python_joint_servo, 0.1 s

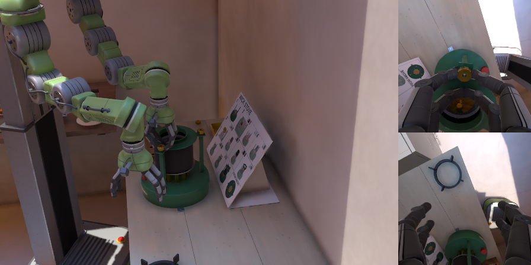R joints 31 24 60 20 133 130 -81, 551 -481 248, 0 0 -100, -100 -5 0, 119, tips 19 -67 146, 18 68 147, -18 67 147, -18 -68 147. L joints -41 52 1 58 123 144 164, 524 -191 243, 0 1 -100, -100 0 0, 18, tips 19 17 146, 18 -18 146, -18 -6 142, -18 5 142. Torso joints 813. Base. Camera 1011 -1473 1034, -23 84 -48, 97 25 -2
right.servo_j([0.543, 0.420, 1.049, 0.346, 2.318, 2.275, -1.416])
right.gripper.move(0.119)
right.move_thumb(0.019, -0.067, 0.146)
right.move_index(0.018, 0.068, 0.147)
right.move_middle(-0.018, 0.067, 0.147)
right.move_ring(-0.018, -0.068, 0.147)
left.servo_j([-0.721, 0.904, 0.022, 1.007, 2.146, 2.509, 2.866])
left.gripper.move(0.018)
left.move_thumb(0.019, 0.017, 0.146)
left.move_index(0.018, -0.018, 0.146)
left.move_middle(-0.018, -0.006, 0.142)
left.move_ring(-0.018, 0.005, 0.142)
torso.move(0.813)
base.move(0.000, 0.000, 0.000)

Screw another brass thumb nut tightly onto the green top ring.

right.servo_j([0.543, 0.419, 1.050, 0.346, 2.318, 2.276, -1.416])
right.move_ring(-0.018, -0.067, 0.147)
left.servo_j([-0.713, 0.925, 0.040, 0.942, 2.198, 2.452, 2.448])
left.gripper.move(0.003)
left.move_thumb(0.018, -0.011, 0.132)
left.move_index(0.018, 0.022, 0.123)
left.move_middle(-0.018, 0.020, 0.126)
left.move_ring(-0.018, -0.021, 0.125)
